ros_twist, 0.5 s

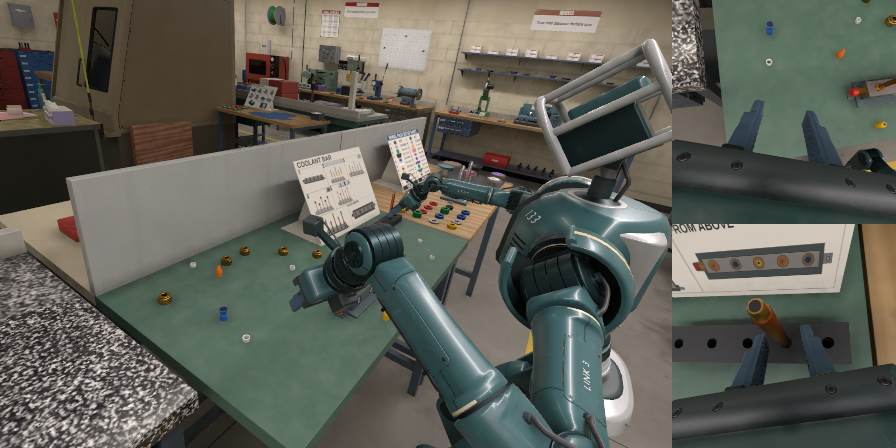R 605 -430 55, 64 11 -76, 18 -98 1, 37. L 400 409 207, 58 -21 -79, -34 -94 0, 45. Base. Camera 116 829 586, 46 -78 -42, -83 -54 10

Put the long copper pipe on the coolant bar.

right_twist: {linear: {x: 0.000, y: 0.000, z: 0.000}, angular: {x: 0.00, y: 0.00, z: 0.00}}
right_gripper: {position: 0.000}
left_twist: {linear: {x: 0.000, y: 0.000, z: 0.000}, angular: {x: 0.00, y: 0.00, z: 0.00}}
left_gripper: {position: 0.045}
cmd_vel: {linear: {x: 0.000, y: 0.000}, angular: {z: 0.000}}
